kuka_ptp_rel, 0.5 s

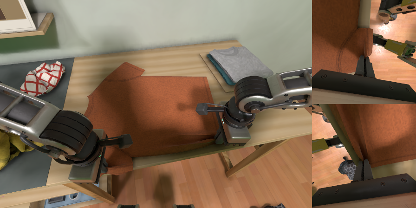R joints 96 51 -125 126 -106 64 -12, 324 -199 819, 0 0 -100, 100 -1 0, 4. L joints 92 41 -126 141 -117 67 14, 238 148 822, 1 0 -100, -100 1 -1, 3. Torso joints 398. Base. Head 0 52. Camera 115 0 1264, 62 0 -79, 0 -100 0

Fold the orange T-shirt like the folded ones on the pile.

R: PTP_REL {A1 -0.25, A2 0.65, A3 -0.28, A4 2.05, A5 -1.47, A6 0.38, A7 1.75}
R: GRIP(2.1)
L: PTP_REL {A1 -0.71, A2 -0.08, A3 -0.08, A4 1.54, A5 -1.20, A6 0.78, A7 2.11}
L: GRIP(2.4)
